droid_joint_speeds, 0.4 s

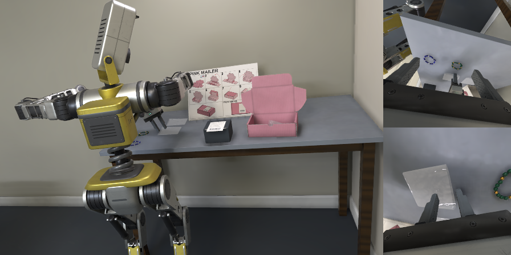R joints 86 7 -103 78 84 -96 78, 445 -47 21, -3 -34 -94, 8 94 -34, 36. L joints 84 71 -85 106 117 -76 -65, 398 237 126, -7 -53 -85, 99 -13 0, 110. Torso joints 356. Base. Camera -1061 -486 571, 92 16 -35, 11 -98 -17

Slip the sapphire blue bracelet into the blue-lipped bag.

[0.02, 0.09, -0.01, 0.12, -0.01, -0.04, 0.03, 0.67, 0.00, 0.00, 0.00, 0.00, 0.00, 0.00, 0.00, 0.00, 0.000, 0.000, 0.000, 0.000]
